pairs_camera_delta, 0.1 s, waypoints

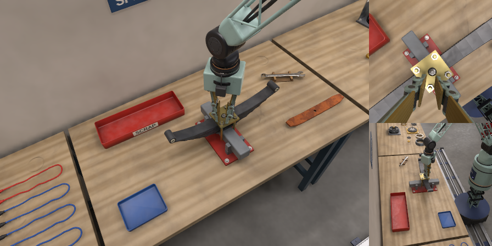R 144 -26 994, 9 61 79, 95 18 -24, 24. Base. Camera 960, -9 -60 -79

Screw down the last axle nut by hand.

position x=-6 y=+10 z=-7 rotation rx=+0.2 ry=+0.1 rz=-0.5 | base forward=+0 left=+0 turn_left=+0.0
